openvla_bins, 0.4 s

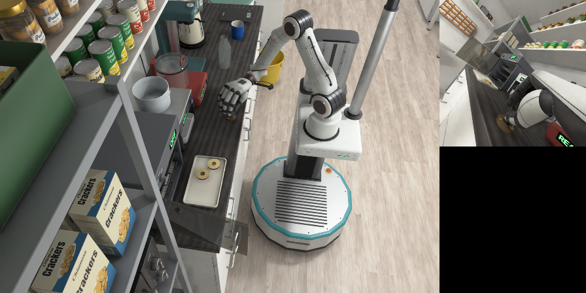R 50 -170 1738, -42 88 21, -48 -2 -88, 14, tips 19 43 179, 29 79 178, 6 79 178, -17 79 173, -39 82 155. Camera 2177, -4 -64 -77

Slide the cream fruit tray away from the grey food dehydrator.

94 172 77 128 128 144 7 130 138 126 128 128 128 128 128 128 128 128 128 128 128 128
